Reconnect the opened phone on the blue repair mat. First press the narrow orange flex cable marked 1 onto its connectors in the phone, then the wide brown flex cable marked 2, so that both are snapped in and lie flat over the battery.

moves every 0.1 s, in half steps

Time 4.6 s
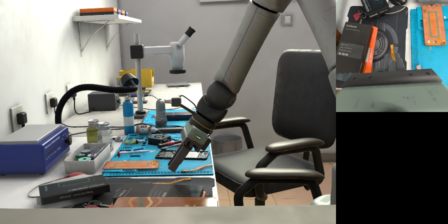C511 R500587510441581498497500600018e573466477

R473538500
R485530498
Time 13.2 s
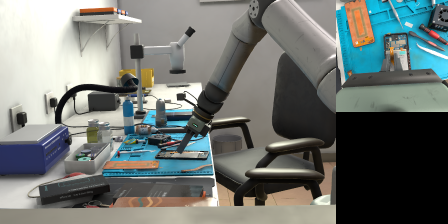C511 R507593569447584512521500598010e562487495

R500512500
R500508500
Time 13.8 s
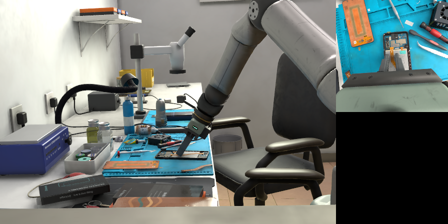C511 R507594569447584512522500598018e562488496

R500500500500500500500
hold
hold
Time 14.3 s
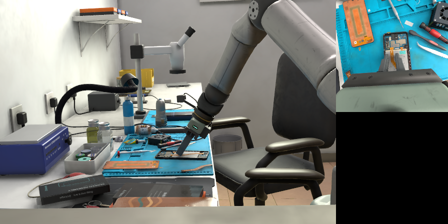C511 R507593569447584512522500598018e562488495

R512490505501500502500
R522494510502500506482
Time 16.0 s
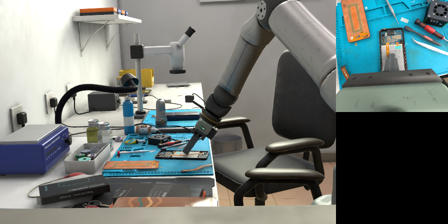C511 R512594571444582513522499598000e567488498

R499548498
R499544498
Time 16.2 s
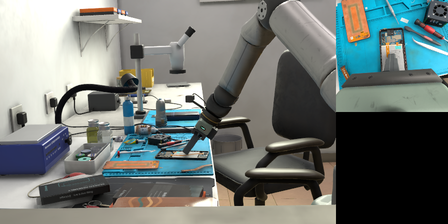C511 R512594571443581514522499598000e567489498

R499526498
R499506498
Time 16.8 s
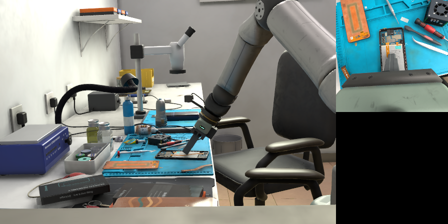C511 R512594571445583513522500598000e566488497

R500480494500498500500
R501466477500492500500
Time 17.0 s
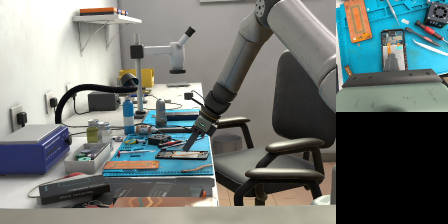C511 R512591569445583512520500598000e566487496

R503464455498486501530
R504476440501476502500
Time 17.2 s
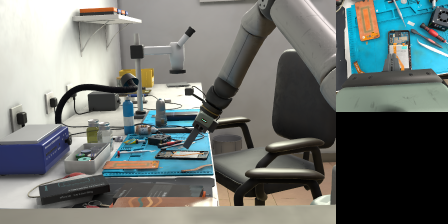C511 R512587564444582508514500599017e568483493

R505492436501470502500
R506500437499468503500
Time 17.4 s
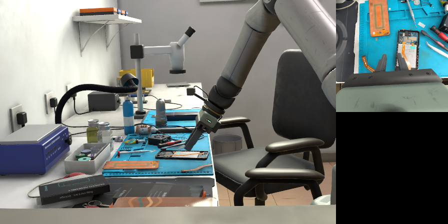C511 R513587556443582501502500600030e570480492

R504502438499466503500
R505502436499468503500
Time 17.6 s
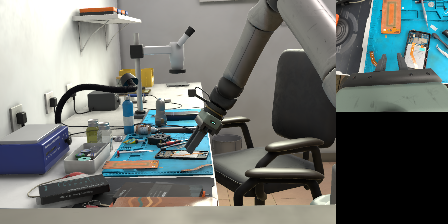C511 R514587549442581494489500599030e571479491

R506500431499470503500
R506504433500476500500e515484489
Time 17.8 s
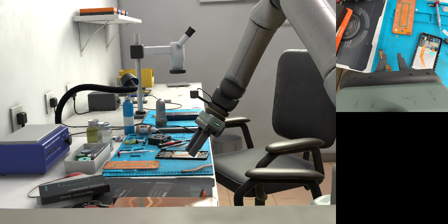C511 R515587542443581487478500598030e573477490

R504510440500486500500e513486489
R504514459498494501500
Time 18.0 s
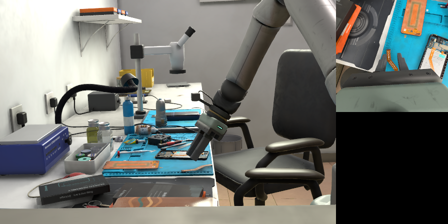C511 R515588536443581485474500597030e574475488

R501518477
R501518491500500500500
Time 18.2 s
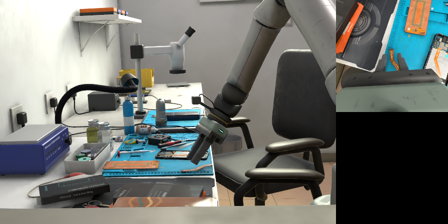C511 R515590534443581484474500597030e575475488

R501512497
hold
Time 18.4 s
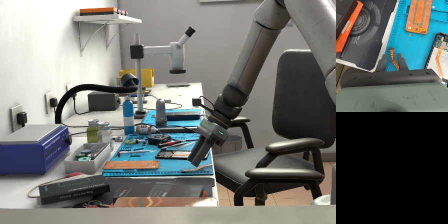C511 R515591534443581485474500597030e575475489

R500502500
hold
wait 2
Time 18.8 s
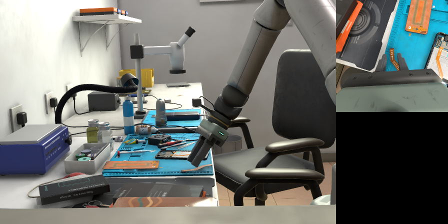C511 R515591534443581485474500597030e575476489

R495506497500500500493
R492514496
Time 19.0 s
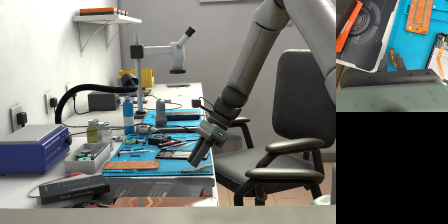C511 R515592533443581485474500597023e575476489

R493516498
R496514499
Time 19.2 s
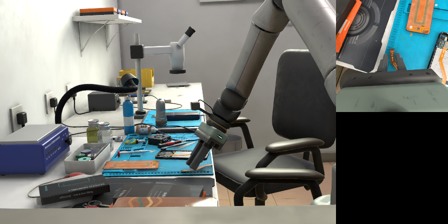C511 R514594533443581485474500597023e574477490

R498510501
R500506500
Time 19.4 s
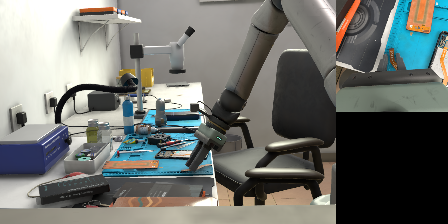C511 R514595533443581485474500597023e574478491

R500504500
hold
hold
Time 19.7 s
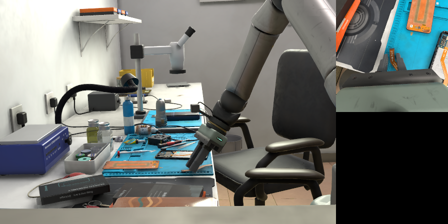C511 R514595533443581485474500597023e574478491

R500500500500500500486
hold
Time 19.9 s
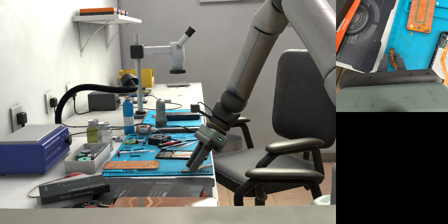C511 R514595533443581485474500597013e574478491

hold
hold
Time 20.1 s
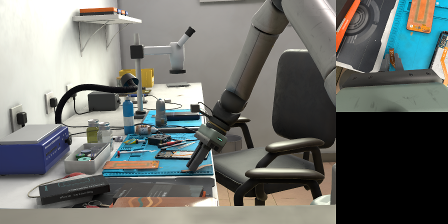C511 R514595533443581485474500597013e574478491

R500494500
R500480500
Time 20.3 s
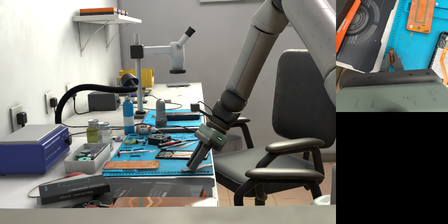C511 R514594533443581485474500597014e574478491

R499464509500504500505
R495450525500512500500
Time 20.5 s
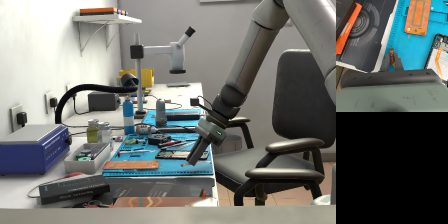C511 R514590535443581486476500597014e574476489

R493454544500520500500
R492476561500528500500
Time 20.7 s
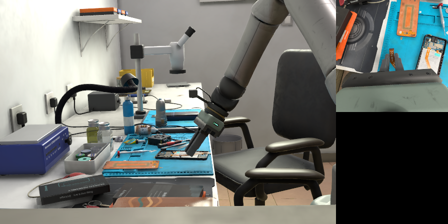C511 R513585540442581491485500599014e573474487

R490494568499534498500
R492500568499536498500
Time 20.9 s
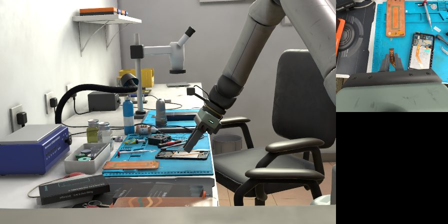C511 R512585548442581499498501600014e572475488

R491500572502536499500
R490502583502534499500
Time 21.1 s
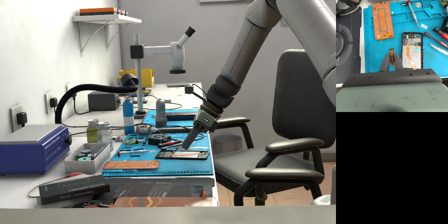C511 R511585556442581507512500599014e570476489

R488504583502526499500
R489510579502514499500
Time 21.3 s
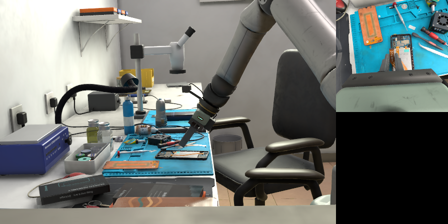C511 R509585565443582512520500598014e567480491

R493516563
R494524535
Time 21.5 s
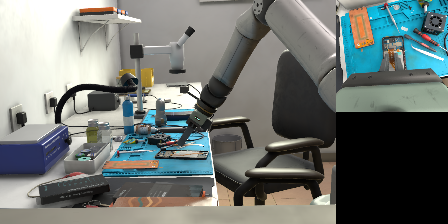C511 R508587571444582512521500598014e565485495

R498524513
R499516504
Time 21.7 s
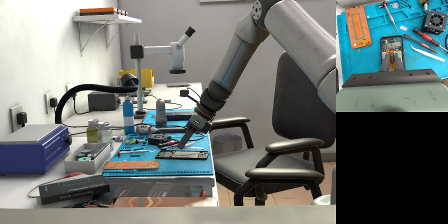C511 R508590573443582513521500598014e565488496

R501508502
R500504500
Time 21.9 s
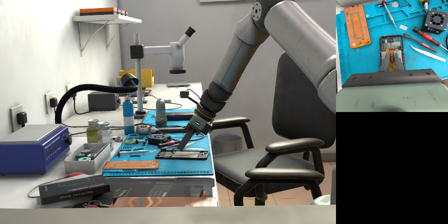C511 R508591573443581513521499598014e565488497

hold
hold
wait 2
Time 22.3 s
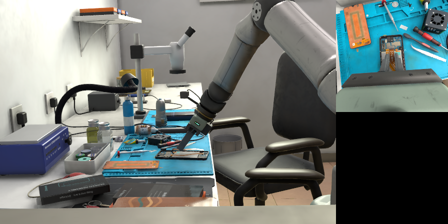C511 R508591573443581513521500598014e565489497

R500504500500502500500
R500510500500504500500
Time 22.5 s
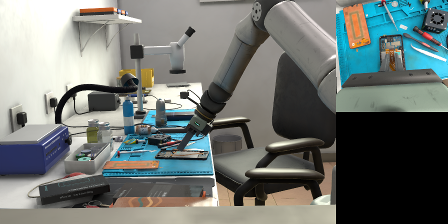C511 R508591573444581513522499598014e565489497

R500512500
R500510500
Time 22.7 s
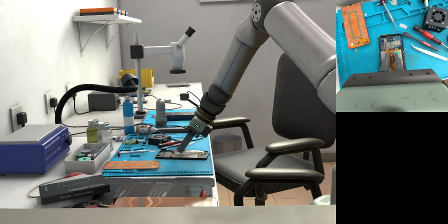C511 R508593573444581514523499597014e564489497

R500506500
R500504500
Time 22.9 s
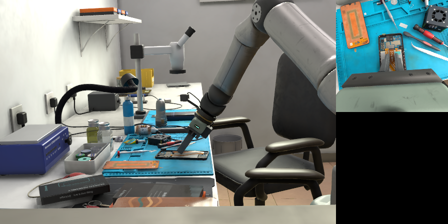C511 R508593573444581514523500597014e564489498

hold
R500502500500502500510
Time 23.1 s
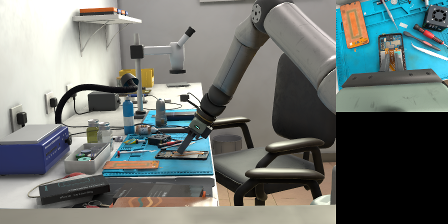C511 R508594573444581514523500597014e564490498

R500500500500502500508
hold
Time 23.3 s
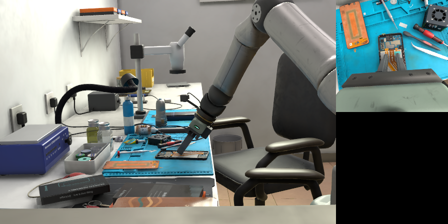C511 R508594573444581514524500597022e564490498

hold
hold
R500494500
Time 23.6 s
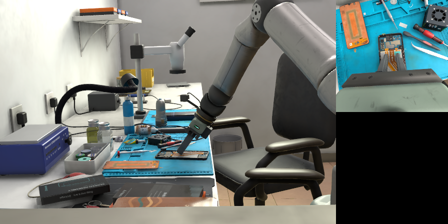C511 R508594573444581514524500597022e564489498

R503490501
R511490503501496502500
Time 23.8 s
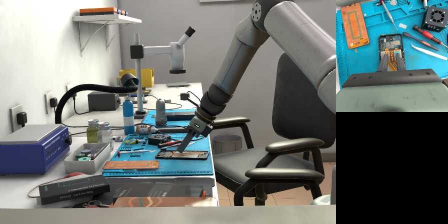C511 R508592573444581514523499597022e565489497

R523494505500494506478
R523500505
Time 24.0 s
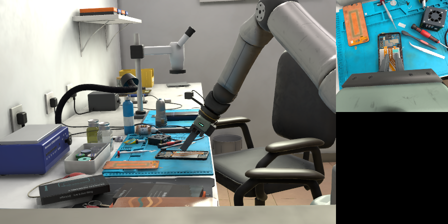C511 R511592574441580513521500598000e567489498

R514504504
hold
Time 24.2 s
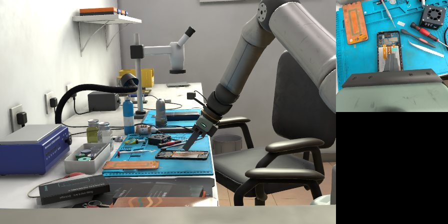C511 R512592574441580513521500598000e568489499

R503502501
hold
hold
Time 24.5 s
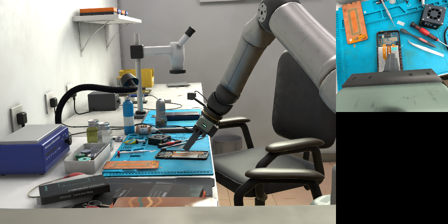C511 R512592574441580513521500598000e568490499

hold
R500506500
R500514500
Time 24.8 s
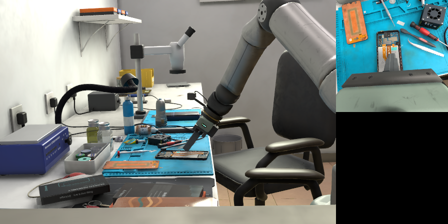C511 R512593574441580513521500598000e568490499

R500524500
R500532500
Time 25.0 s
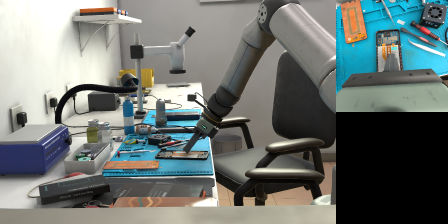C511 R512594574441580513521500598000e569490500

R500540500
R500546500
